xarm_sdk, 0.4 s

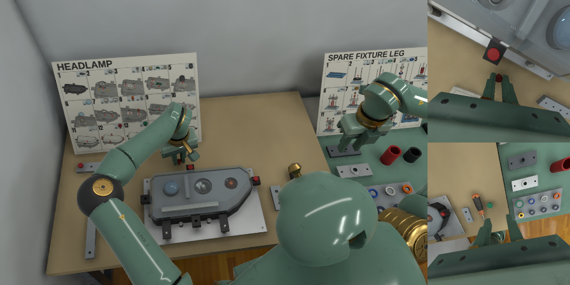R 376 -282 208, 1 -1 -100, -23 -97 0, 32. L 599 135 34, 1 1 -100, -2 100 1, 14. Base. Camera 72 259 902, 52 -24 -82, -37 -93 4
right.set_servo_cartesian([376.3, -281.6, 207.9, 179.8, -0.8, -13.3])
right.set_gripper_position(251)
left.set_servo_cartesian([598.6, 135.3, 33.6, 179.2, 0.4, -178.6])
left.set_gripper_position(111)
base.move(0.0, 0.0, 0.0)

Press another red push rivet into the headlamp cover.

right.set_servo_cartesian([375.8, -281.7, 208.1, 179.8, -0.9, -13.3])
left.set_servo_cartesian([576.8, 136.3, 102.8, 179.2, 0.4, -181.9])
left.set_gripper_position(2)
